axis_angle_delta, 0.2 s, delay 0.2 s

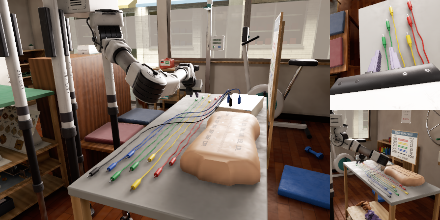R 514 341 828, -2 74 -67, 100 1 -1, 22. Base. Camera 847 -860 1130, -37 88 -30, 92 38 -3

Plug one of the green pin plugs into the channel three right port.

position: -0.1 1.4 -0.4; rotation: -0.88 -0.25 -0.41 0.1; gripper: 1.9
base: 0.0 0.0 0.0
